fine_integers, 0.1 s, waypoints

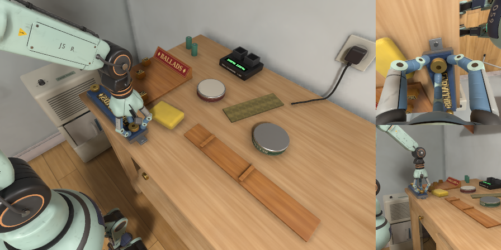R 305 44 1036, 1 0 -100, -76 65 -1, 41, tips 0 -28 146, 25 14 147, -25 14 147. Base. Camera 139 -393 1577, 43 46 -78, 73 -68 0
30521,4399,103629,-13101,28457,-67,4093,0,-2833,14649,2469,1408,14671,-2511,1379,14671,0,0,0

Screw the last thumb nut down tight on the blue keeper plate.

30511,4391,103662,-19162,24775,-34,3397,0,-2233,14649,1969,1208,14671,-1911,1079,14671,-4,-33,1
